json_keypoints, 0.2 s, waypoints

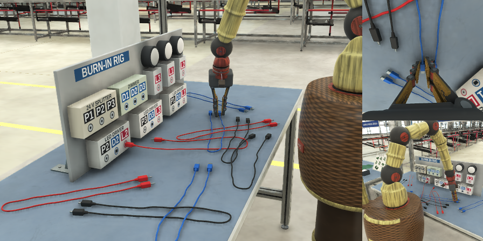R 421 -389 24, 1 -22 -98, 100 -1 1, 14. Camera 572 1162 558, 1 -94 -35, -100 1 -4
{"arm": {"points": [419.7, -362.6, 140.7, 403.5, -388.5, 23.4, 437.6, -388.9, 23.7]}}

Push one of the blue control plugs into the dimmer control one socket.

{"arm": {"points": [418.2, -361.8, 137.5, 407.8, -388.0, 20.4, 427.8, -388.2, 20.4]}}
